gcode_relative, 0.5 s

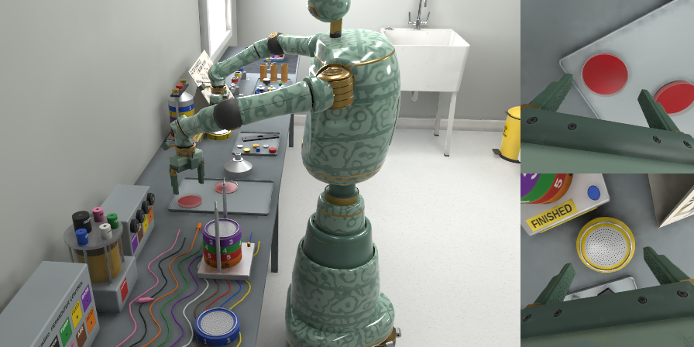R 541 -454 83, 2 1 -100, -13 -99 -1, 105. L 535 164 69, -2 3 -100, -61 -79 -1, 101. Base. Camera 101 1728 920, 10 -89 -45, -99 -11 -1

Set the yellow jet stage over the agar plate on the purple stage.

T1 G91 G1 X0.4 Y2.0 Z-25.9
T2 G91 G1 X-0.1 Y2.9 Z-23.9 A-0.3 B0.0 C-0.3 S100.8
